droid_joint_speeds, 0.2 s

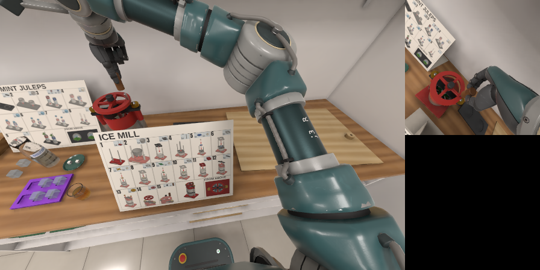R joints 111 0 -79 71 77 -85 55, 571 191 363, -2 2 -100, 96 29 -1, 14, tips 16 30 124, 24 59 125, 7 60 125, -10 43 56, -22 42 51. Torso joints 637. Base. Head -9 49. Camera 131 -10 556, 65 -10 -75, -15 -99 0

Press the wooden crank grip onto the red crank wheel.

[-0.05, 0.01, -0.01, 0.04, -0.02, 0.04, 0.00, 1.00, 0.000, 0.000, 0.000, 0.000, 0.000, 0.000, 0.000, 0.000, 0.000, 0.000, 0.000, 0.000, 0.000, 0.000, 0.000, 0.000, 0.000, 0.000, 0.00, 0.00, 0.00]
